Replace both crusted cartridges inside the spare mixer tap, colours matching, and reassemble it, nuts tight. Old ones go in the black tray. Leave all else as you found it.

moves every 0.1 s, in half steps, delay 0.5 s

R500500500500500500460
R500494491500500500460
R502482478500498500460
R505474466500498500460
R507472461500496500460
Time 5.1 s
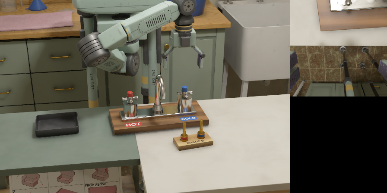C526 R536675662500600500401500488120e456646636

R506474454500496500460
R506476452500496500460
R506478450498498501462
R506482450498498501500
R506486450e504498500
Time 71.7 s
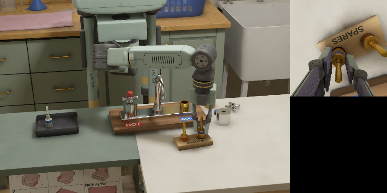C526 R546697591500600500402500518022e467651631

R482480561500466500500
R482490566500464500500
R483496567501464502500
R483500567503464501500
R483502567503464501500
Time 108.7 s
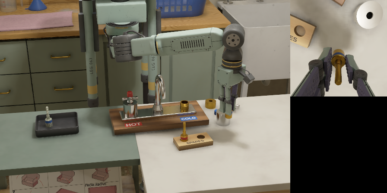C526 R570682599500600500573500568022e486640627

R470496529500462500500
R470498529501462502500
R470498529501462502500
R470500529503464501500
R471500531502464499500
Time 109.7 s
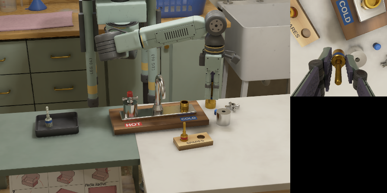C526 R556677613501600500514500599022e469640627

R470500529500462500500e470498507
R472502528503464501500e472508503
R472502528503464501500
R473504530501462502500e472498508
R472506528500464500500e466488513
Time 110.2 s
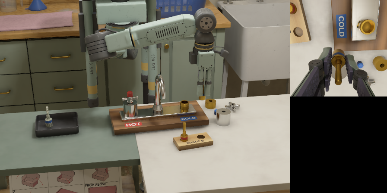C526 R549677620500600500483500599022e463640628

R472510528500464500500e469498509
R474518525500462500500e472516503
R479526520501462502500e481524498
R485530515501466502500e483512502
R491530509501470502500e483496507
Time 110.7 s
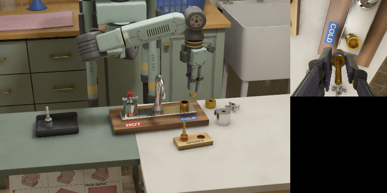C526 R542678628500600500451500587022e455641630

R497520504500482500500e490490507
hold
hold
hold
R500502500
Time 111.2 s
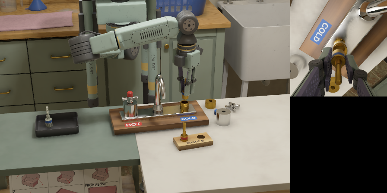C526 R536684633500600500426500567022e448643631

R500506500
R500510500
R499512498
R499516498
R500518500
R500522500
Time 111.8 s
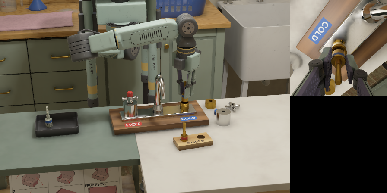C526 R536686633500600500422500563022e447642632

R500526500
R500530500
R500530500
R500522500
hold
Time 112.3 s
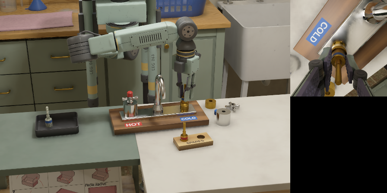C526 R536689633500600500422500563022e447643632

R502506499
R500498500
hold
hold
hold
hold
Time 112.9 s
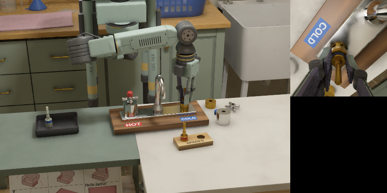C526 R536692633500600499422500563022e446645632

R500498500500500500530
hold
hold
hold
hold
hold
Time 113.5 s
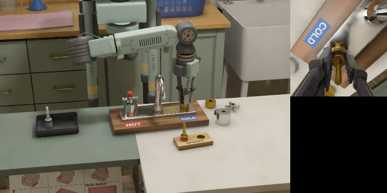C526 R536692633500600500422500563022e446645632

hold
hold
R500492500500498500500
R500476500500494500500
R500454500500486500500
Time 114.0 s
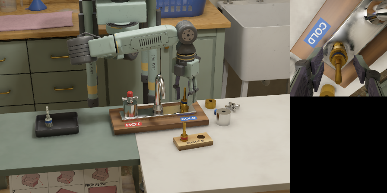C526 R536692633500600500422500563053e447645632

R500432500500474500500
R510424506500464500500
R526434520500462500500
R543460534501462502500
R561482547501462502500
R569506554500462500500
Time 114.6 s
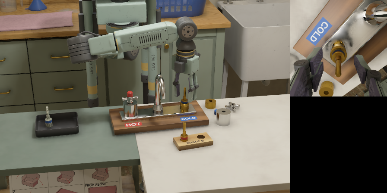C526 R536687633500600500419500559052e447643632

R570520556500462500500
R563536553500462500500
R558552547500462500500
R548570536502462499500
R533580525502462499500
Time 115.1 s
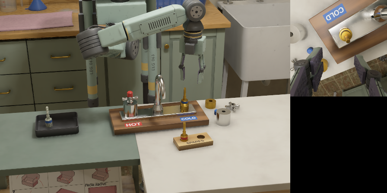C526 R544673640500600500404500530052e458638630

R520580517501462497500
R510570511499462498500
R505550504499470498500
R501524502500484500500
hold
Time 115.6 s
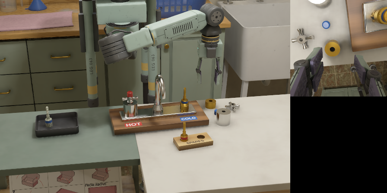C526 R560684652499600500400499495052e476643626

hold
hold
R499518498
R499538498
R499544498
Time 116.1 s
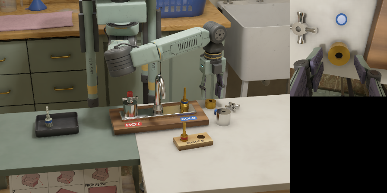C526 R563699655500600500405500468052e479652624

R500532500
R500518500
R500506500
hold
hold
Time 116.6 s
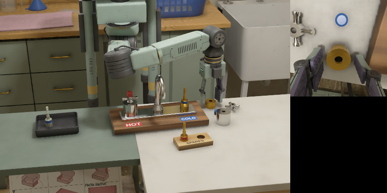C526 R563704655500600500405500468052e479654624

R500500500500500500477
R500502500
hold
hold
hold
hold
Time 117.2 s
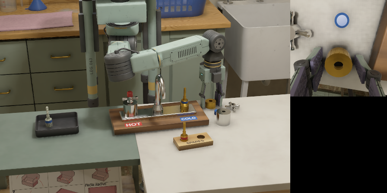C526 R563707655500600500405500468052e479656623

hold
hold
R500490500
R500470500
R499444498500496500500
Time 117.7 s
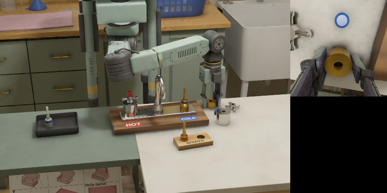C526 R563708655500600500405500468039e479656623

R497418499500488500500
R490406494500480500500e488432515
R484402486500474500500e478430518
R469406475500470500500
R455420465501470502500
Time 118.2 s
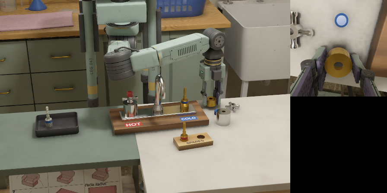C526 R563703654500600500405500468039e479655623

R438438451501470502500e436470515
R429458442500470500500e421478516
R423478438500470500500e411488519
R424498440501472502500e420500519
R438512451499474503500e437512513
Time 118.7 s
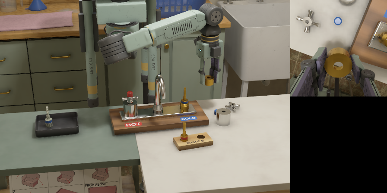C526 R558680651501600500414500449039e475642627

R465522471498478501500e461514507
R485522488498486501500e480502506
R495512496
hold
hold
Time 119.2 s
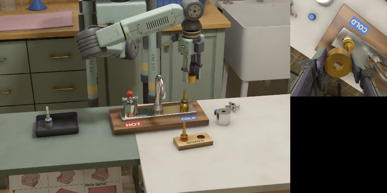C526 R539672636500600501431501428039e455638631

R500514500
R500528500
R499544498
R500554500
R500552500
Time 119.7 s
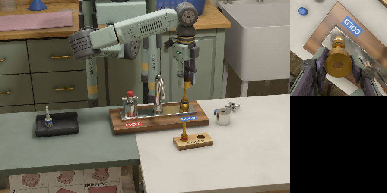C526 R536676633500600500437500422039e449640632

R500538500
R500518500
hold
R500500500
hold
